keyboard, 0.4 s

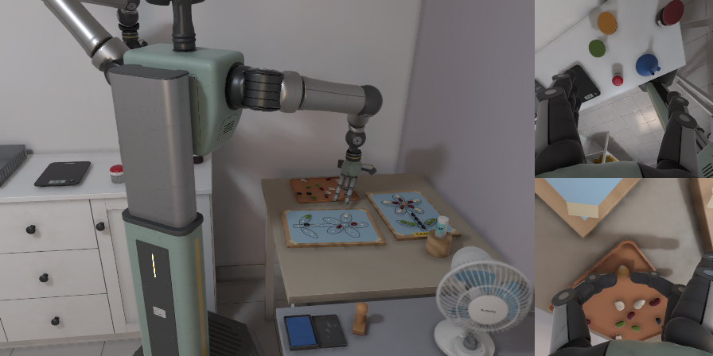R 338 822 1548, -2 100 -3, -47 -4 -88, 17, tips 0 -18 128, 23 103 129, 0 16 130, -23 100 131. L -509 412 1702, 0 100 0, 91 0 -42, 126, tips 0 76 145, 23 -74 147, 0 -74 147, -23 -74 147. Base. Camera 839, 1 44 90, 100 -1 0

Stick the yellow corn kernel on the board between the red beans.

R> f11 w1 x1
